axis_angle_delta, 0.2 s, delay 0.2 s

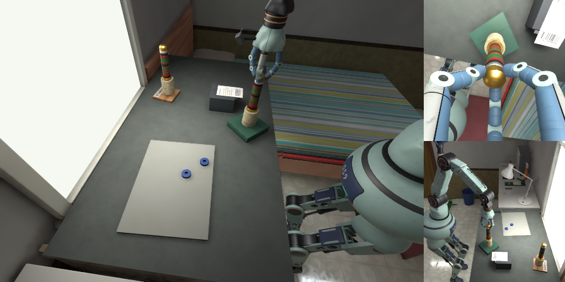R 413 -165 245, 0 1 -100, -18 -98 -1, 27, tips 0 -21 147, 20 10 147, -18 12 147. Base. Camera 445 460 573, 12 -66 -74, -97 -24 5

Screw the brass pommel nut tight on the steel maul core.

position: 0.0 0.0 0.1; rotation: 0.00 0.00 1.00 6.1; gripper: 6.4; thumb: 0.0 -2.3 0.0; index: 2.0 1.2 0.0; middle: -2.2 1.2 -0.1
base: 0.0 0.0 0.0
